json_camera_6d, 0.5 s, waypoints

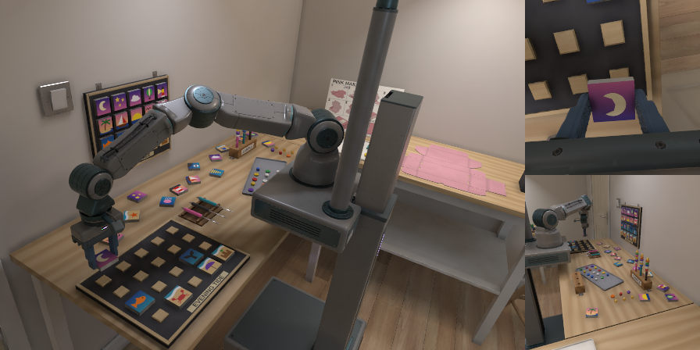R -402 208 893, -10 87 49, -56 36 -75, 49. Base. Camera 1536, 9 -87 -48
{"arm": {"position": [-0.402, 0.208, 0.893], "rotation": [0.825, 0.345, -0.447, -0.556, 0.357, -0.751], "gripper": 0.049}, "base": [0.000, 0.000, 0.000]}

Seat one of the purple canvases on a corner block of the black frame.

{"arm": {"position": [-0.410, 0.219, 0.884], "rotation": [0.868, 0.315, -0.384, -0.485, 0.378, -0.788], "gripper": 0.043}, "base": [0.000, 0.000, 0.000]}
